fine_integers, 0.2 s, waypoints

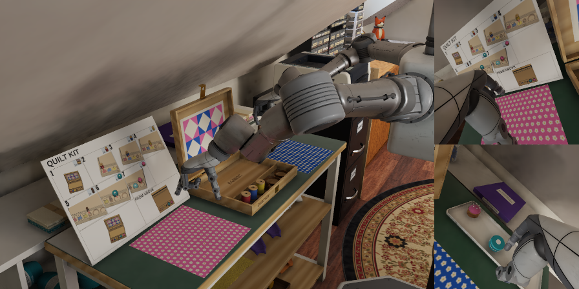R 709 -183 90, 0 0 -100, 98 21 0, 20, tips 14 25 134, 16 76 136, 7 47 80, -11 43 71. L 545 503 119, 0 0 -100, -90 -43 0, 73, tips 9 10 133, 17 -111 135, 7 -47 81, -11 -43 72. Base. Camera -113 1351 738, 52 -75 -40, -82 -57 0
70853,-18333,8988,-19726,-24431,18,1992,1440,2519,13405,1635,7604,13555,694,4659,8007,-1075,4323,7121,54493,50276,11932,-26582,16722,-19,7285,874,1014,13300,1675,-11070,13481,659,-4712,8070,-1114,-4297,7162,0,0,0

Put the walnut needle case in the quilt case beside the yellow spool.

74159,-21962,8800,-19980,-24263,-73,2031,1486,2555,13410,1616,7584,13553,688,4663,7998,-1077,4322,7131,54485,50255,11952,-26583,16721,-11,7281,877,987,13310,1662,-11253,13478,640,-4693,8086,-1097,-4296,7236,3,-6,-1
